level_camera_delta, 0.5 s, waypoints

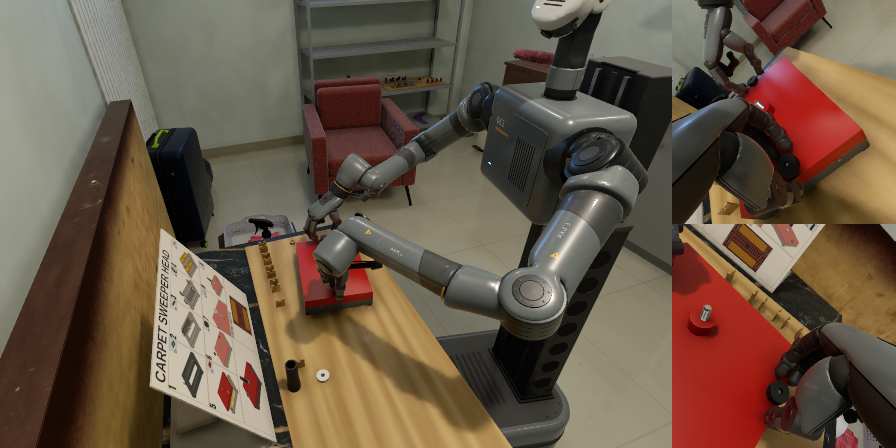R -53 669 933, 0 100 0, -94 0 -33, 34, tips 15 21 124, 26 72 125, 6 71 124, -13 40 63. L -14 670 705, -1 100 0, 13 0 -99, 35, tips 16 -22 123, 26 -75 125, 6 -73 125, -13 -40 63. Base. Camera 748, -2 56 83, 100 3 0

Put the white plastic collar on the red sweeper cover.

R500479500497475496499t501500500i500501500m500501501r500500503 L500476500500499500515t500509500i501495500m500493500r500500503 B500500500
